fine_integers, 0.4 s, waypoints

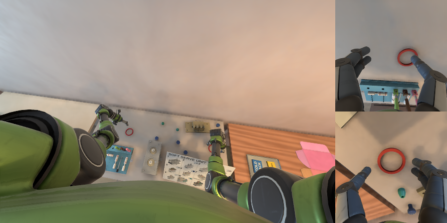R 382 -348 36, 0 0 -100, 49 87 0, 90, tips 0 -55 146, 12 53 147, -12 53 147. L 449 500 75, 0 0 -100, 1 -100 0, 90, tips 0 54 145, 12 -53 147, -12 -53 147. Base. Camera 100 12 1021, 50 8 -86, 16 -99 0
38185,-34773,3630,-7959,-30386,63,9050,0,-5452,14588,1151,5307,14653,-1151,5308,14653,44890,50015,7538,-31392,-115,-14,8963,0,5372,14533,1152,-5319,14656,-1152,-5282,14690,0,0,0

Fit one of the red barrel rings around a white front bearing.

38168,-34809,1076,-7960,-30385,53,9046,0,-5478,14585,1151,5278,14711,-1152,5278,14711,44801,49960,7531,-31397,-115,-11,8989,0,5399,14531,1151,-5261,14611,-1151,-5255,14671,5,2,0
